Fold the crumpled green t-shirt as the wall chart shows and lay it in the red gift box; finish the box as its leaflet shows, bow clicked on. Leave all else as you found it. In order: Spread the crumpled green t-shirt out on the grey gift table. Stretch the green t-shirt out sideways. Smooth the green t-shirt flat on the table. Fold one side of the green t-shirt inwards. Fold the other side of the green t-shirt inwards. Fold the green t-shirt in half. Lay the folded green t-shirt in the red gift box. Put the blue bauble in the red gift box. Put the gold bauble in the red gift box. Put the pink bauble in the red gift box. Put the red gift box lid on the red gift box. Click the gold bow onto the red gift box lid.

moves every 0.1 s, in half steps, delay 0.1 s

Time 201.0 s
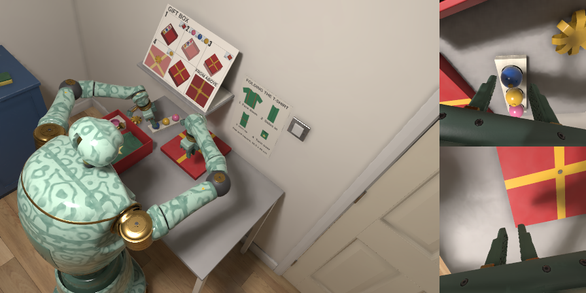C551 R521797468500600500566500575019e544744400 L471824536532594511467500595053e384759511

L508524499
L506516500
L504510500
hold
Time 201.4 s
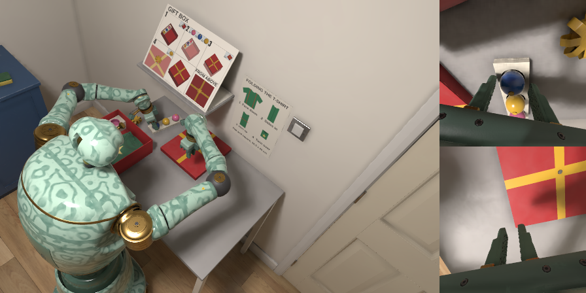C551 R521797468500600500566500575019e544744400 L473828536532594511467500595053e386761511

hold
hold
L499500498500500500497
L499500498500500500496
L500498500500500500497
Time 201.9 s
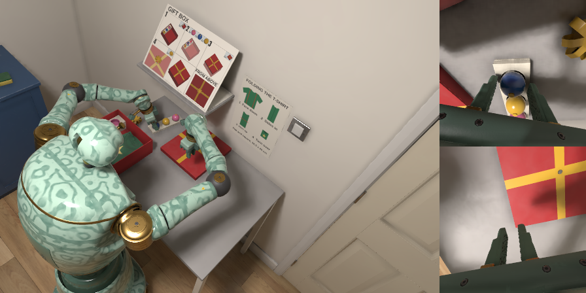C551 R521797468500600500566500575019e544744400 L473829536532594511467500595049e386762511

L500498500
L499498498500500500497
hold
L500498500500500500497
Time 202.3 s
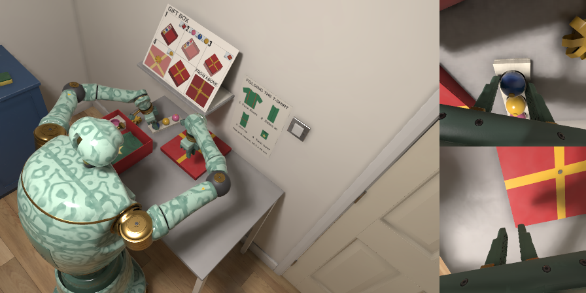C551 R521797468500600500566500575019e544744400 L473829536532594511467500595044e386761511

hold
L499500498500500500497
hold
hold
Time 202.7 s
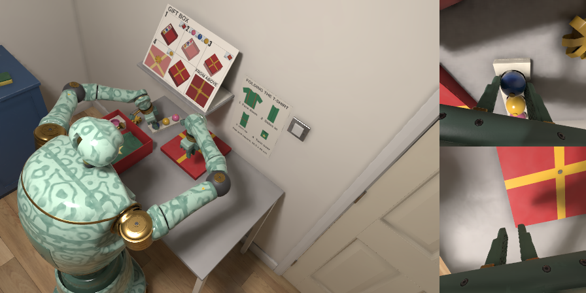C551 R521797468500600500566500575019e544744400 L473829536532594511467500595040e386762511

hold
hold
hold
L500500500500500500506
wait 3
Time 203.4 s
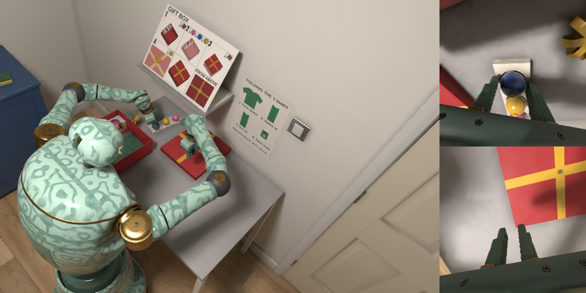C551 R521797468500600500566500575019e544744400 L473829536532594511467500595046e387762511

hold
L499500498
L500502500
L500504500
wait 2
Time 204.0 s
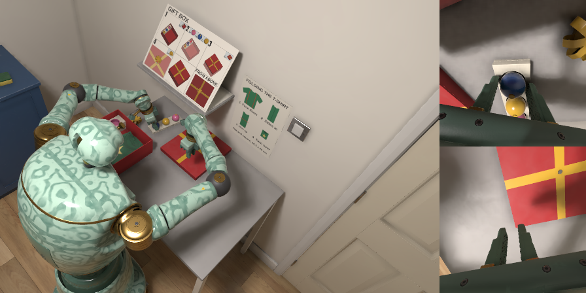C551 R521797468500600500566500575019e544744400 L473830536532594511468500595046e387762511

hold
L500498500500500500497
L500500500500500500496
L499500498500500500497
hold
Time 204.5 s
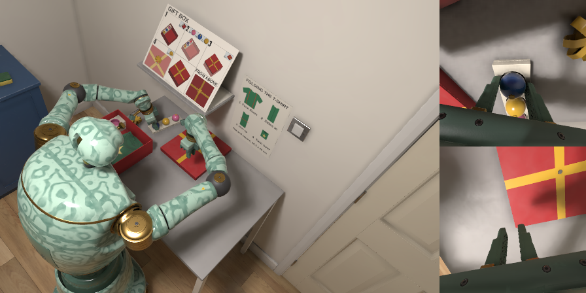C551 R521797468500600500566500575019e544744400 L473830536532594511468500595040e387762511

L499498498500500500497
hold
L500498500
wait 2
L499488498
L497474499
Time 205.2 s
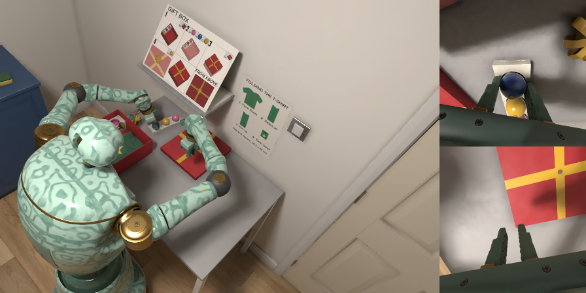C551 R521797468500600500566500575019e544744400 L473830536532594511468500595040e387762511

L495462498
L491456495500504500500
L479452491499506503500
L463452489499508503500
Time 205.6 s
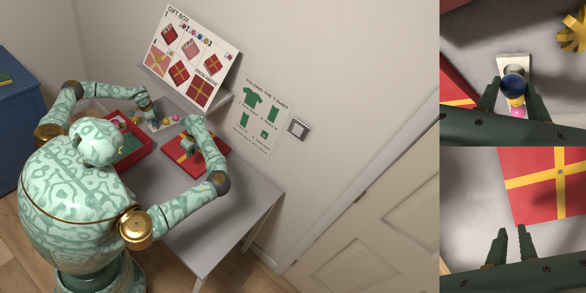C551 R521797468500600500566500575019e544744400 L472821536532594510469500595040e383757511

L454454486499510503500
L448456484498512505500
L449460482499514507500
L451462481499518507500
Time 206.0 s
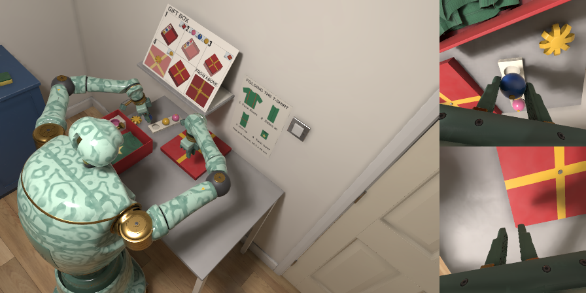C551 R521797468500600500566500575019e544744400 L461811533530595507477500597040e373752510

L449462480497520510500
L446464479497520510500
L445472475497520510500
L443482476498520512500
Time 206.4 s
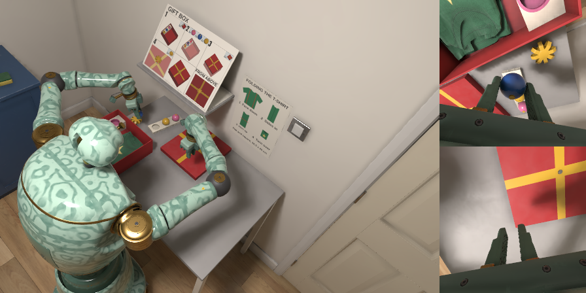C551 R521797468500600500566500575019e544744400 L450803529524597503491500600040e365748508

L444492477500524511500
L441498476500526511500
L436500476500526511500
L436500476501528513500
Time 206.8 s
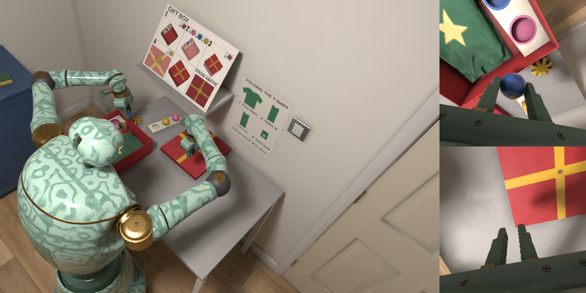C551 R521797468500600500566500575019e544744400 L437801524517599499509499600040e356747504

L438500475503528512500
L440502474502526510500
L441504472500524511500
L445508470503520512500
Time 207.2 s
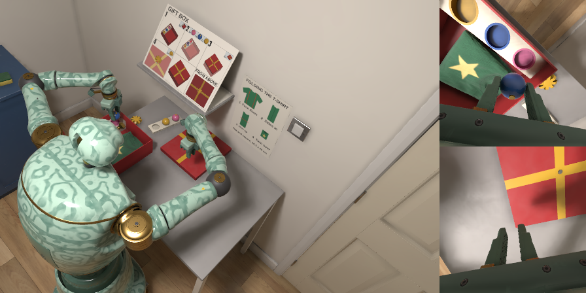C551 R521797468500600500566500575019e544744400 L423802518509600498530499595040e347747499

L453516469504516509500
L459524473503514507500
L468522479500512506500
L479514485500508504500
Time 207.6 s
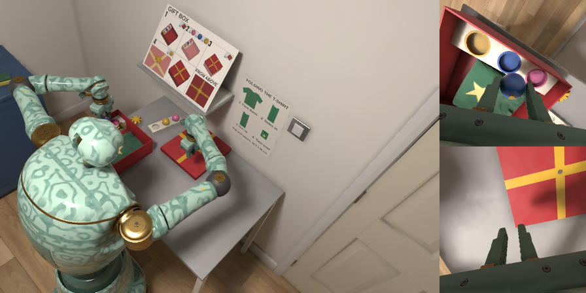C551 R521797468500600500566500575019e544744400 L413806512502600500541499591040e341749495

L490508491
L497502497501500502500
hold
hold
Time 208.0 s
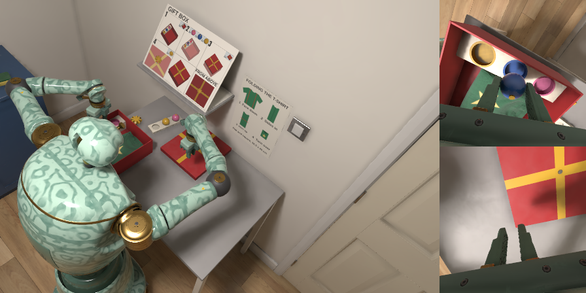C551 R521797468500600500566500575019e544744400 L411807511500600500544500590040e340749494

hold
L498512501
L499526503
L498530505
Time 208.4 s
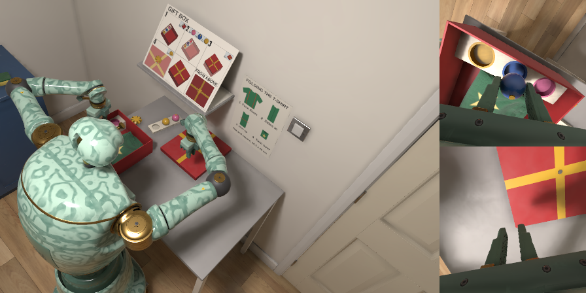C551 R521797468500600500566500575019e544744400 L411810511500600500544500590040e340750494

L498528505
L499516503
L500504500
hold
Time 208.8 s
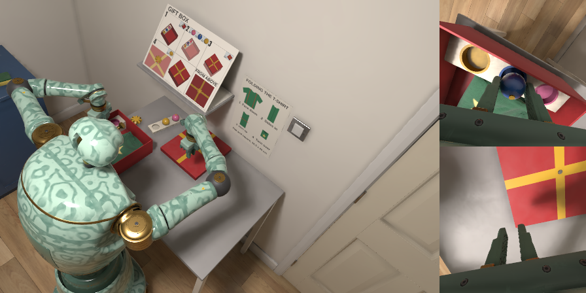C551 R521797468500600500566500575019e544744400 L411814512500600500544500590040e341750495

hold
L500500500
L500502500
L499504498500502500500
L499506498
L500506500
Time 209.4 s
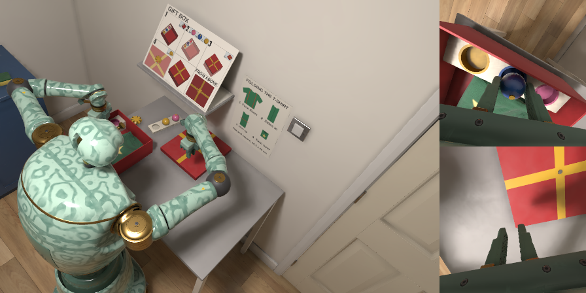C551 R521797468500600500566500575019e544744400 L411815512500600500544500590040e341750495

L500508500
L498510501
L498508501
L499506498
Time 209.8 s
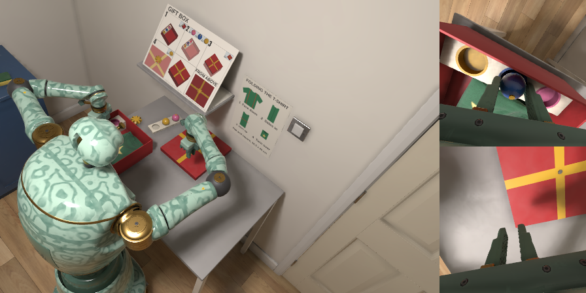C551 R521797468500600500566500575019e544744400 L411817513500600500544500590040e341751495

L501504497
hold
L500500500
hold
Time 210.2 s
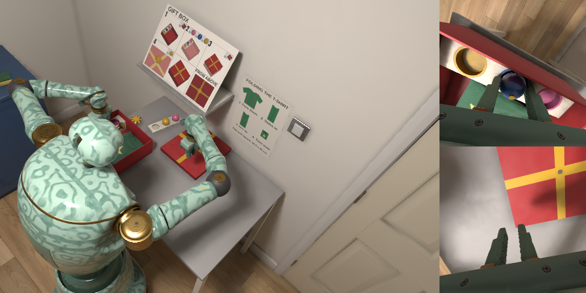C551 R521797468500600500566500575019e544744400 L411818512500600500545500590040e341751495

hold
L499498498500500500509
hold
hold
hold
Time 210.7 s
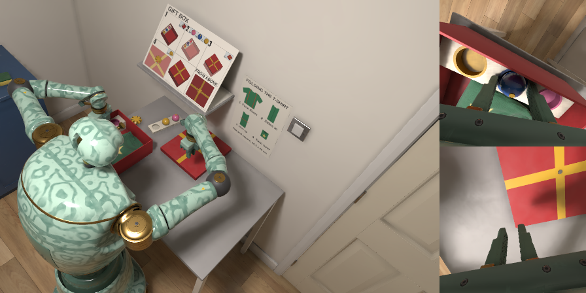C551 R521797468500600500566500575019e544744400 L411818512500600500545500590049e341751495

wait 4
L500486500
L500472500
L499460498
L500454500500498500503
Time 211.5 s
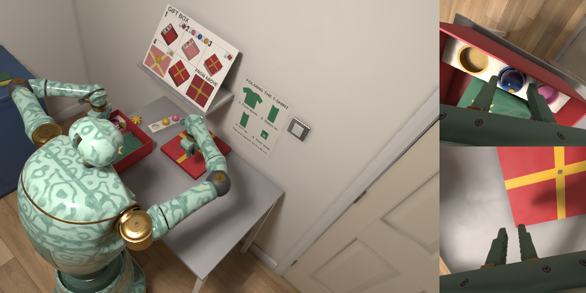C551 R521797468500600500566500575019e544744400 L411813512500600500544500590049e341750494

L512458504500488494500
L527464509496480491500
L544470519496476489500e523486521
L560476526495476487500
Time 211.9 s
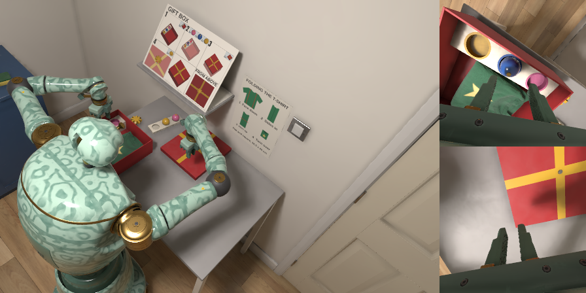C551 R521797468500600500566500575019e544744400 L417805515506600498532500595052e343748496

L565482528497476486500
L562492527498476486500
L561498527498476486500
L561500529500478483500
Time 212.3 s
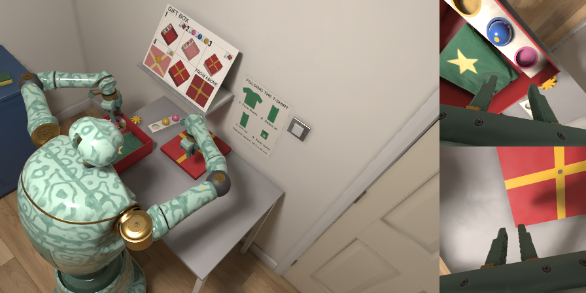C551 R521797468500600500566500575019e544744400 L431802521517599498514500599052e352747502

L559502530501478482500
L559504530502478484500
L559506530500478485500
L559508530500478483503
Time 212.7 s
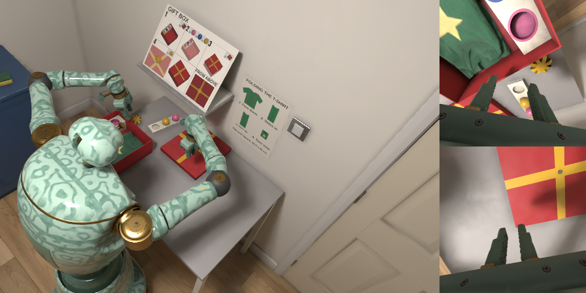C551 R521797468500600500566500575019e544744400 L445804528529596502497499600052e359748506

L559508530501480482500
L557510529502480484500
L554512528503484486500
L554516526504488488500e537508511
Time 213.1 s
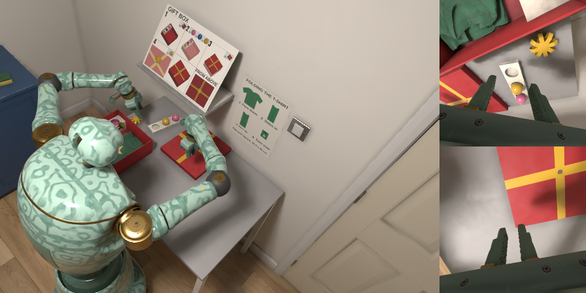C551 R521797468500600500566500575019e544744400 L458806534539592507483500598055e367751508

L553522524504490490500
L553526524504490490500
L550530523503490490500
L548534522503490490500
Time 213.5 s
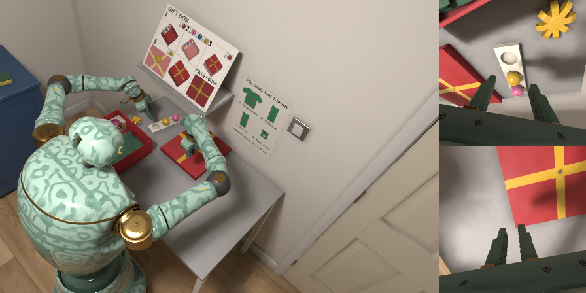C551 R521797468500600500566500575019e543744400 L470812539545589512475500597055e376754511

L545536521504490490500
L542532518505492491500
L531526513504494494500
L521518509502496495500
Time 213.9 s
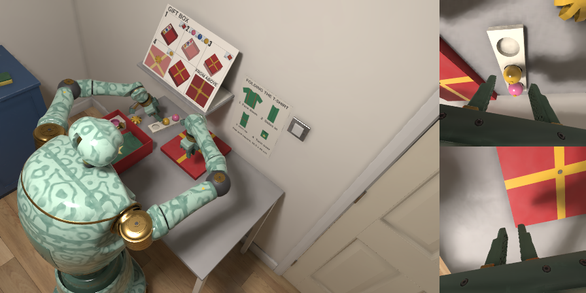C551 R521797468500600500566500575019e543744400 L479819543549585516469500595055e384759511

L510510504
hold
hold
L497498499
hold
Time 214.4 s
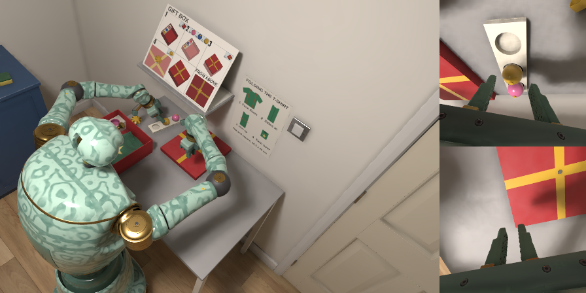C551 R521797468500600500566500575019e543744400 L480820544550585517468500595055e385760511

L502504499
L505508502500498500500
L510514503
L512520502500500500497
L512522504500500500496
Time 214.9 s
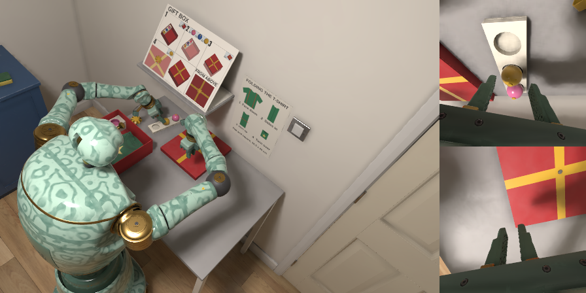C551 R521797468500600500566500575019e543744400 L482823544550585517467500595053e387762511

L512520504
L512516502
L507510501
hold
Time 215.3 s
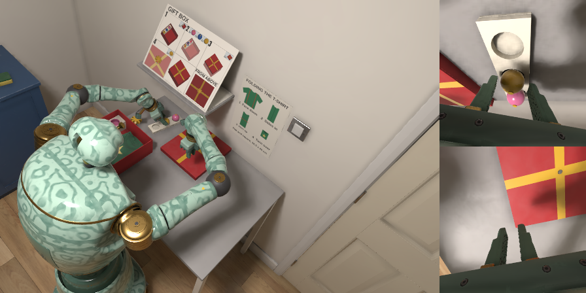C551 R521797468500600500566500575019e543744400 L485827545550585517467500595051e391764510

hold
L500498500
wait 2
L502502499
L504506500
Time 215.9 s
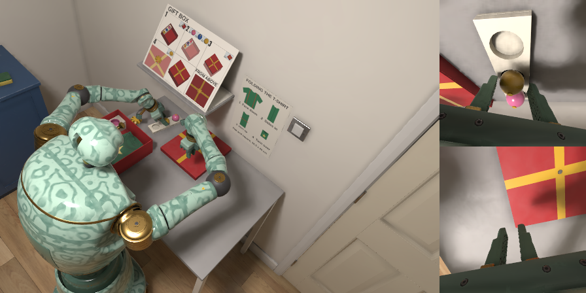C551 R521797468500600500566500575019e543744400 L485828545550585517467500595051e391764510

L504506500
L504506500
hold
hold
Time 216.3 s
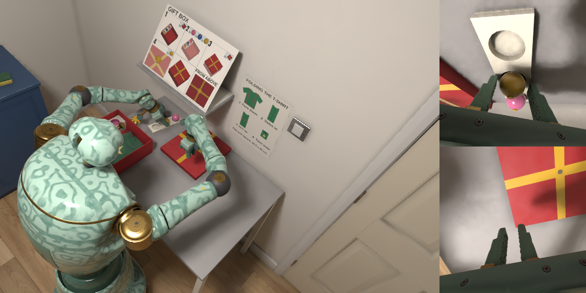C551 R521797468500600500566500575019e543744400 L486830546550585517467500595051e393765510

hold
L500498500500500500497
L500498500500500500496
hold
L499498498500500500497
hold
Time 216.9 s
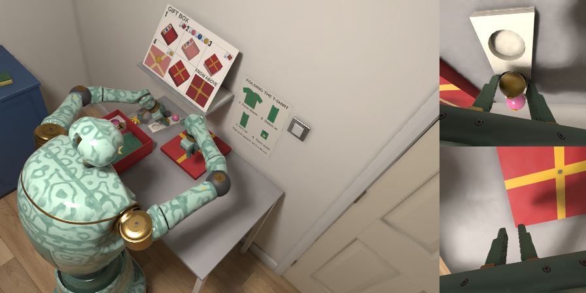C551 R521797468500600500566500575019e543744400 L486829546550585517467500595044e393765510

L497500499500500500497
hold
L500498500500500500497
hold
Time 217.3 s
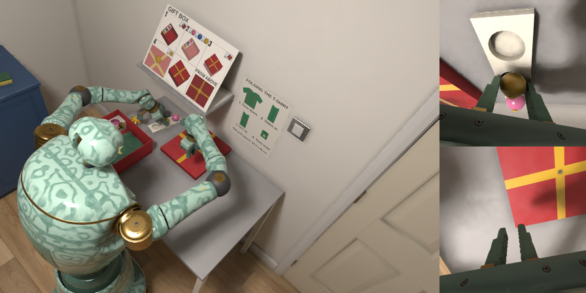C551 R521797468500600500566500575019e543744400 L486830546550585517467500595040e393765510

hold
hold
hold
L499488498502500499500
L499474496
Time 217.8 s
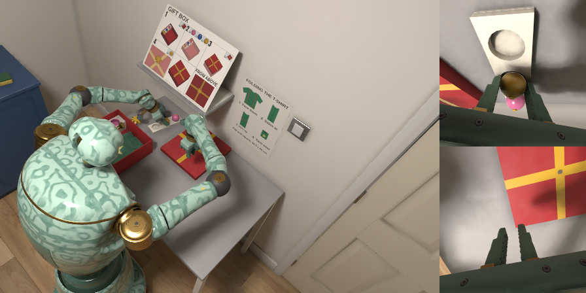C551 R521797468500600500566500575019e543744400 L486829546550585518467500595040e392765510

L494464496500502500500
L486460493499504503500
L472462485498504505500
L455466479499504507500
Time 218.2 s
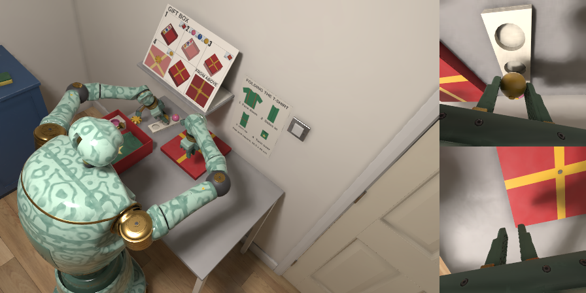C551 R521797468500600500566500575019e543744400 L483820544549586516469500595040e388760511

L444470473499506507500
L439470473496506506500
L441470472497508508500
L444468473498512512500
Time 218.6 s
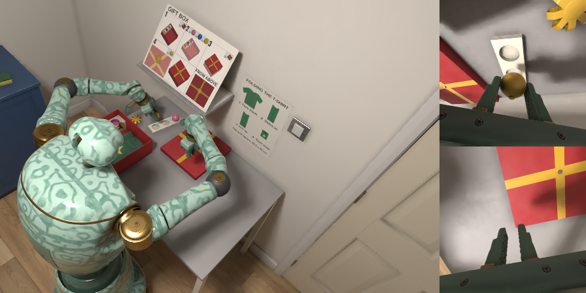C551 R521797468500600500566500575019e543744400 L470814539545588513474499596040e376755510

L446466474497516514500
L448466473495516515500
L446466474495516515500
L446468474497516514500
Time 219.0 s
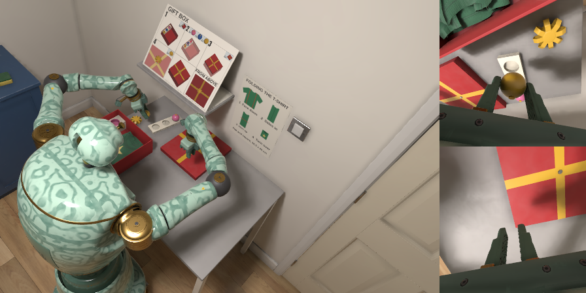C551 R521797468500600500566500575019e543744400 L458806533537593506485499599040e368750509

L445474470498516516500e470474490
L445482470498516516500
L445490470499516513500
L442496469498518512500
